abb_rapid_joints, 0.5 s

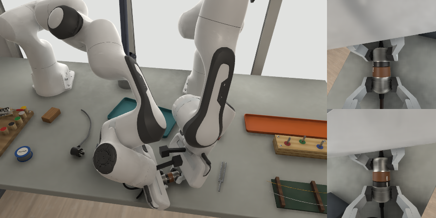R joints 68 74 -46 65 86 78 79, 556 203 24, -38 45 -81, 90 37 -22, 31. L joints -12 30 23 133 114 18 3, 533 250 22, 35 -49 -80, -91 -37 -17, 30. Camera 1042 241 731, -76 -5 -65, -6 100 0
T_ROB_R: MoveAbsJ [67.7,74.0,-45.8,65.2,86.4,77.6,78.6], vmax, fine, tool0;
T_ROB_R: g_MoveTo 30.7;
T_ROB_L: MoveAbsJ [-11.8,30.2,22.8,133.4,113.5,17.6,3.4], vmax, fine, tool0;
T_ROB_L: g_MoveTo 30.5;

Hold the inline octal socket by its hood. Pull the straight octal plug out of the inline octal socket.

T_ROB_R: MoveAbsJ [67.3,73.2,-45.8,66.9,86.0,77.9,77.2], vmax, fine, tool0;
T_ROB_R: g_MoveTo 0.4;
T_ROB_L: MoveAbsJ [-11.8,30.2,22.8,133.4,113.7,17.6,3.2], vmax, fine, tool0;
T_ROB_L: g_MoveTo 0.4;
